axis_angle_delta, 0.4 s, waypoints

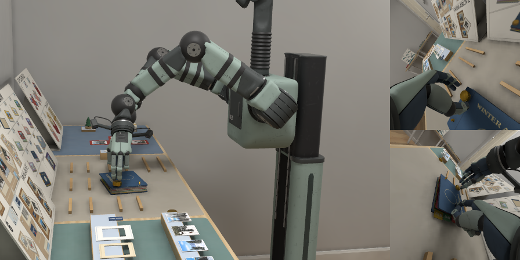R 520 73 16, 7 19 -98, 34 92 20, 0, tips 28 66 79, 24 93 101, 5 34 54, -8 31 49. L 537 232 55, 1 -1 -100, -10 -99 1, 37, tips 12 -15 104, 20 -64 105, 6 -64 105, -9 -34 55. Base. Camera 655 1667 469, -22 -96 -19, -97 22 3

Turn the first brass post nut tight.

right position: -0.1 -0.1 -0.6; rotation: -0.95 0.28 -0.11 1.4; thumb: -0.1 0.1 0.0; index: 0.0 -0.5 0.2; middle: 0.0 0.0 0.0; ring: 0.0 0.0 0.0
left position: 0.0 0.2 -1.3; gripper: 3.2; thumb: 0.0 -0.4 0.0; index: 0.0 0.2 0.0; middle: 0.0 0.1 0.0; ring: 0.0 0.0 0.0
base: 0.0 0.0 0.0
